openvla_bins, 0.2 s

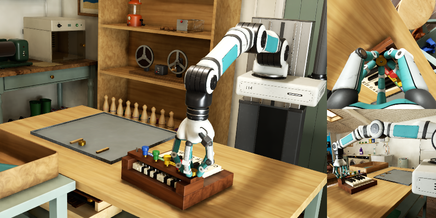R 81 167 1116, -6 96 27, -73 -23 65, 31, tips 0 -23 147, 22 -7 146, 14 19 146, -13 19 147, -22 -7 146. Base. Camera 1358, 5 -96 -26

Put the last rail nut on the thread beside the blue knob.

128 128 128 127 123 126 53 128 127 128 130 127 128 129 129 128 128 128 128 127 127 128 128 128 128
